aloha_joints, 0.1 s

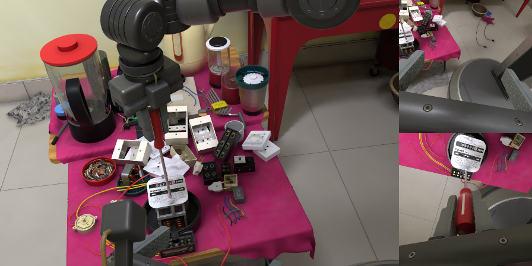R joints 11 4 18 78 -67 -90 -75, 441 -310 298, 0 0 -100, -84 -55 0, 20. L joints 59 28 -103 84 -37 33 -154, 369 46 428, -45 -74 -49, -87 50 5, 110. Torso joints 773. Camera 371 296 808, -1 -75 -66, -99 8 -9
[1.030, 0.490, -1.795, 1.472, -0.647, 0.568, -2.681, 1.00, 0.191, 0.065, 0.321, 1.363, -1.166, -1.564, -1.311, 0.18, 0.773]

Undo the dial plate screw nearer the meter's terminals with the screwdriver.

[1.031, 0.491, -1.794, 1.474, -0.647, 0.568, -2.680, 1.00, 0.145, 0.034, 0.321, 1.437, -0.948, -1.591, -1.037, 0.00, 0.772]
